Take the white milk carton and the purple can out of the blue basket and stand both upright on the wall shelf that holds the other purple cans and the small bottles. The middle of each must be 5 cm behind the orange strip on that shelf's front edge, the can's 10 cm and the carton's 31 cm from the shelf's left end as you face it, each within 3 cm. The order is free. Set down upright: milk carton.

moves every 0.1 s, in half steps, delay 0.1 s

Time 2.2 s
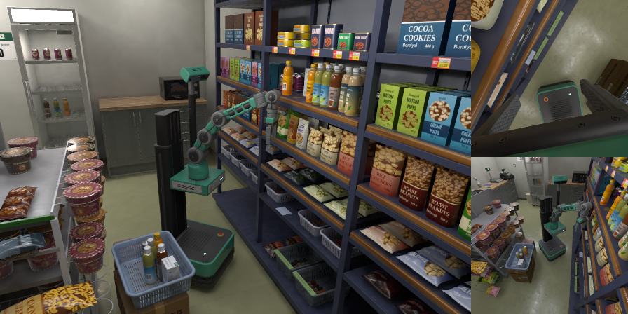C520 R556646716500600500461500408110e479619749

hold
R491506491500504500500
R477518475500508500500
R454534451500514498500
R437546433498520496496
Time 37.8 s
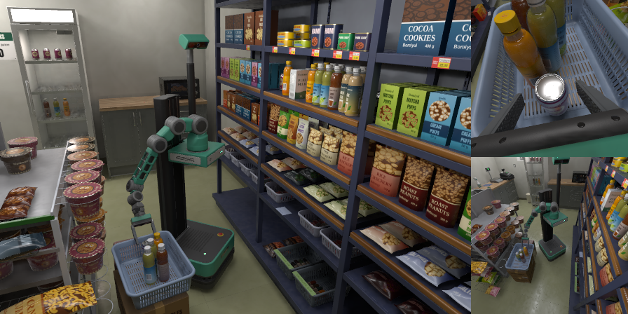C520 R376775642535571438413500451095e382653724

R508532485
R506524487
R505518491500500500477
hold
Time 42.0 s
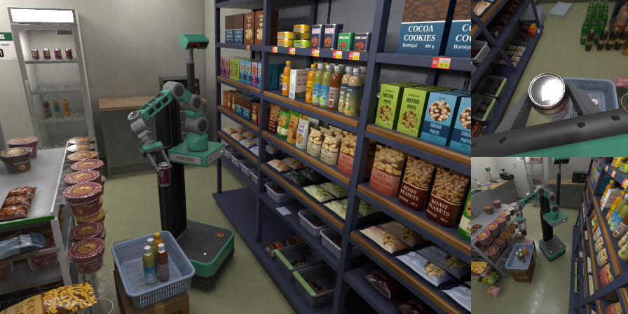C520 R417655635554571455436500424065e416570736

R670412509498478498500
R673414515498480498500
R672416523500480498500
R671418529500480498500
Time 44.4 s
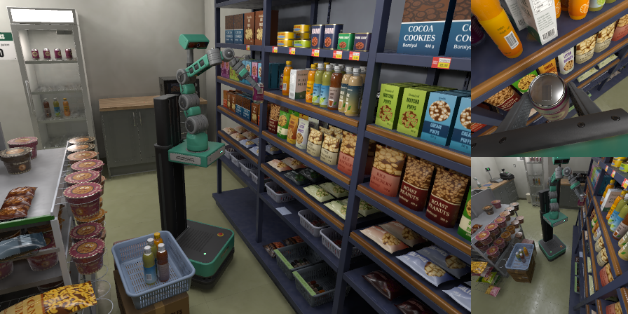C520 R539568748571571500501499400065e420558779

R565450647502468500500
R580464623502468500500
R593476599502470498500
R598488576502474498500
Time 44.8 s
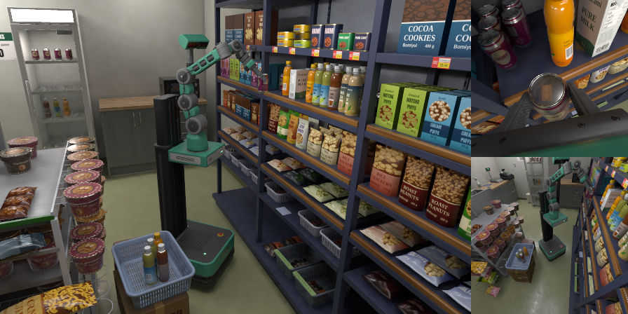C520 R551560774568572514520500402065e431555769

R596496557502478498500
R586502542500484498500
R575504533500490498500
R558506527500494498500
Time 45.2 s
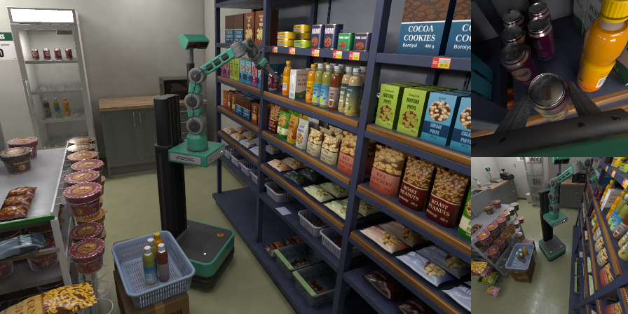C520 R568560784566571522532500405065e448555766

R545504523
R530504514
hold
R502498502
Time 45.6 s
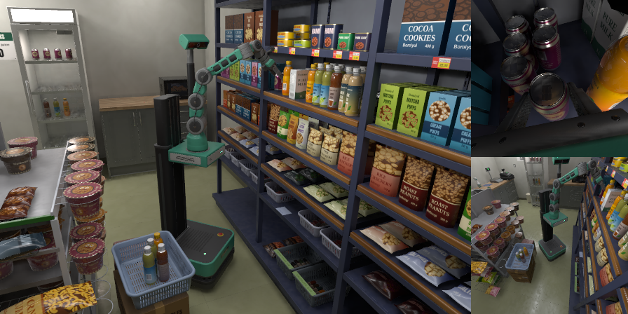C520 R576561788566571523534499406065e454556765

hold
hold
R500500500
R500502500
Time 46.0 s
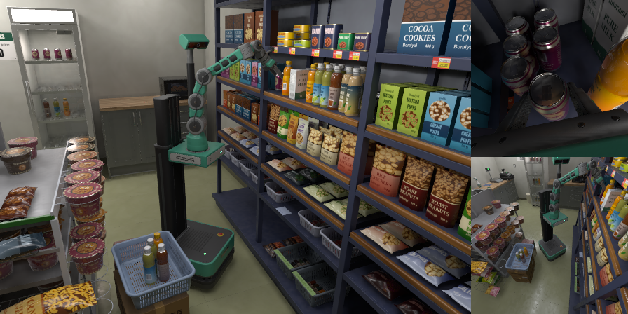C520 R576561788566571523534499406065e454556765

R500506500
R498510500
R498510498
R498510498
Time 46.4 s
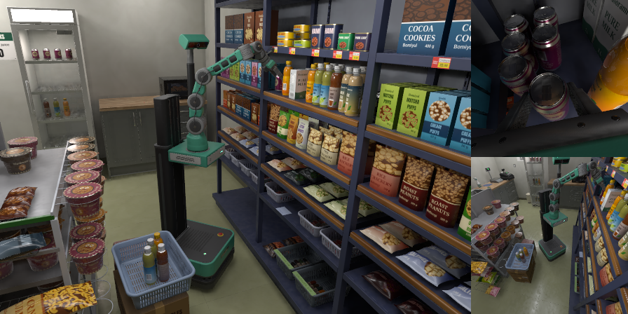C520 R576563788566571524534499406065e452556766

R500510498
R500510500502500500500
R500498500500500500500
hold
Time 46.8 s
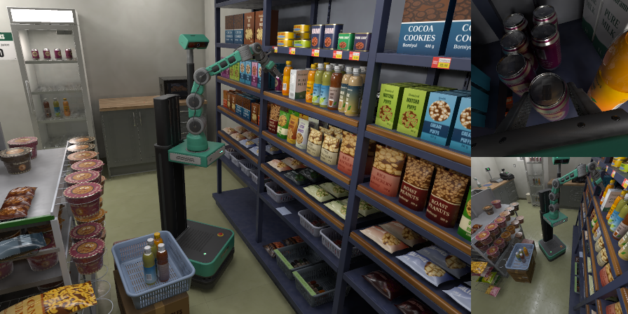C520 R576564788567570524534500406065e451556766

hold
hold
hold
hold
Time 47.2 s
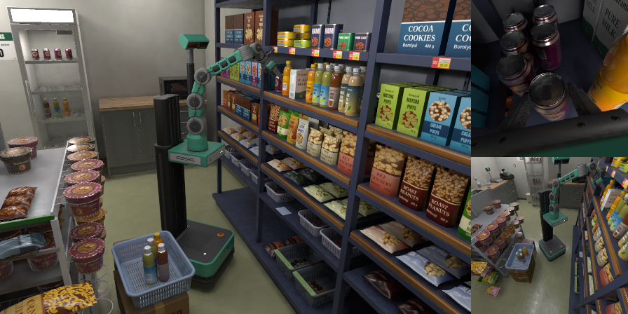C520 R577564788567571524534500406065e451556766

R498500500500500500515
hold
hold
R500500500
hold
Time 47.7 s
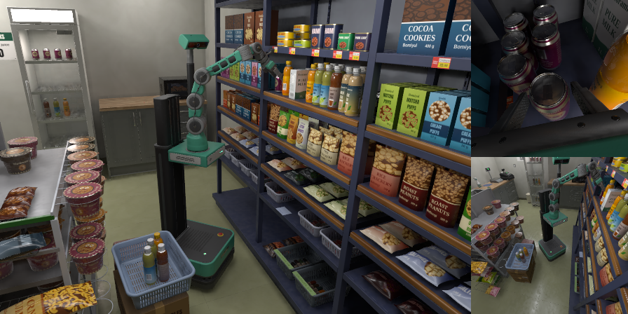C520 R576564788567571524534500406080e451556766

hold
R496500499
R483500494
R466498488
R447498480
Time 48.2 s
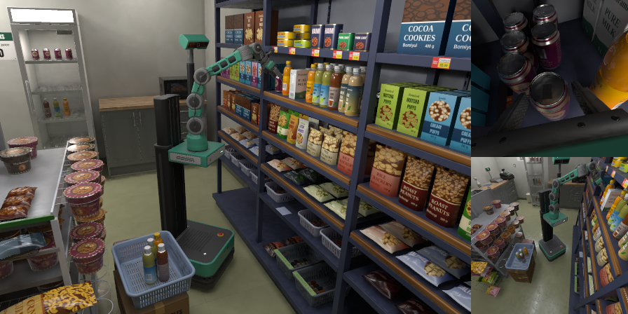C520 R576564788567571524534500406080e450556766

R432498474
R417498468
R407496465500500502520
R403496464500500502500
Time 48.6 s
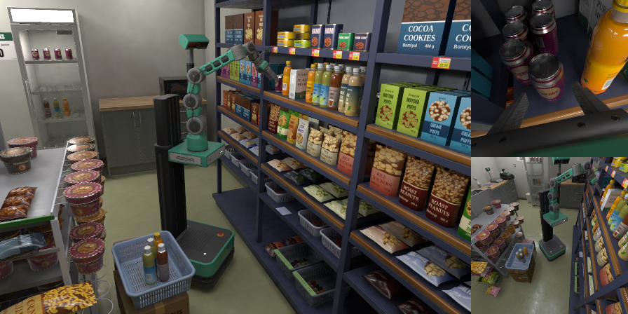C520 R562563782567570524534500406080e436555768

R411498467
R428500473
R447500478
R470500488
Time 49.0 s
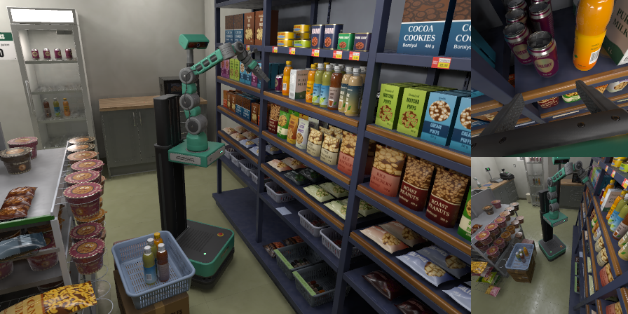C520 R546563777567570524534500406100e428555772

hold
hold
hold
hold
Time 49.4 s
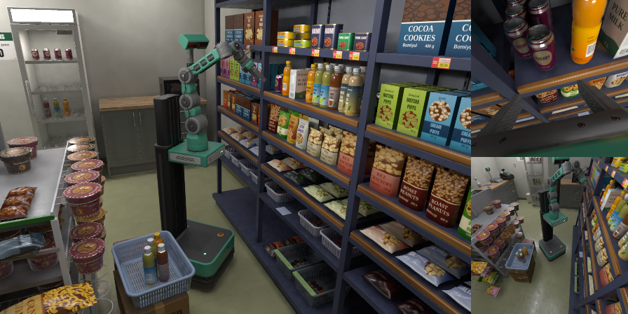C520 R544563776567571524534500406100e428555772

hold
hold
hold
hold
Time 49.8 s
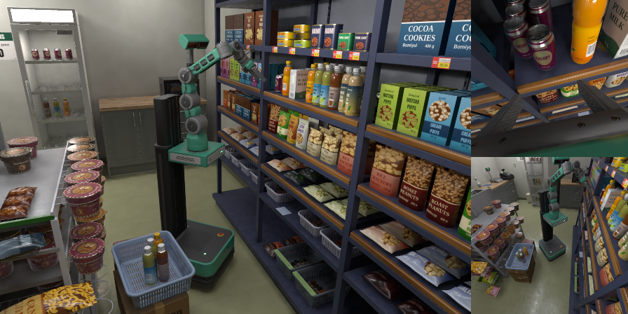C520 R544563776566571524534500406100e428555772

hold
hold
hold
hold
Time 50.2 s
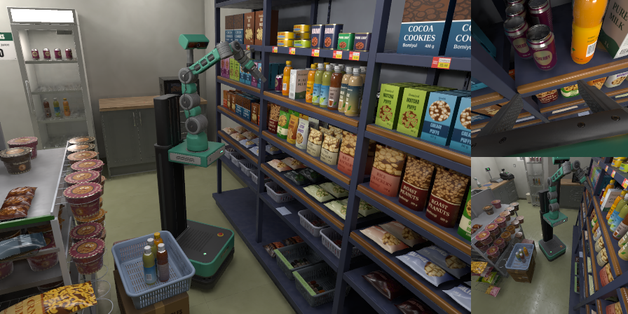C520 R544563776566571524534500406100e428555772

done
